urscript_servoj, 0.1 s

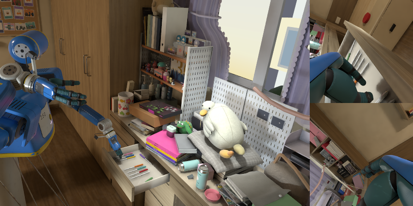R joints -19 90 86 144 75 -94 147, 364 -344 725, 93 34 -16, 32 -94 -12, 96, tips 15 -12 123, 21 106 124, 4 106 125. L joints 9 57 -40 108 47 -35 -28, 479 234 56, 30 16 -94, -46 89 0, 9, tips 15 -30 124, 15 -64 126, 6 -43 74. Torso joints 607. Base. Camera 523 -1159 1034, 11 91 -39, 99 -9 6
servoj([-0.3239, 1.5666, 1.5014, 2.5088, 1.3135, -1.6400, 2.5670]) # right
rq_move(0) # right
set_thumb([0.015, -0.012, 0.123]) # right
set_index([0.021, 0.106, 0.124]) # right
set_middle([0.004, 0.106, 0.125]) # right
servoj([0.1490, 0.9938, -0.6979, 1.8780, 0.8139, -0.6038, -0.4934]) # left
rq_move(232) # left
set_thumb([0.015, -0.030, 0.124]) # left
set_index([0.015, -0.064, 0.126]) # left
set_middle([0.006, -0.043, 0.074]) # left
set_torso([0.607])
set_base([0.000, 0.000, 0.0000])

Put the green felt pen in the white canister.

servoj([0.1637, 0.9854, -0.7040, 1.8705, 0.8173, -0.6106, -0.4964]) # left
rq_move(229) # left
set_thumb([0.015, -0.027, 0.124]) # left
set_index([0.015, -0.067, 0.126]) # left
